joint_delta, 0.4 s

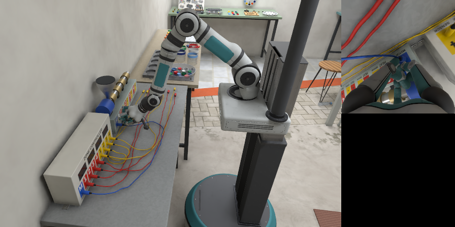R joints -2 45 119 4 -29 -2, 668 8 49, 71 -1 -70, 70 -1 71, 38, tips 0 28 100, -4 15 134, 16 22 107, -17 21 107, -2 -5 144. Torso joints 736. Base. Camera 288 1096 872, 9 -82 -56, -99 -11 0

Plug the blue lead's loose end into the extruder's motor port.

R497501501500501500501t500500500i499501500m500500501r500501500l504505493 B500500501
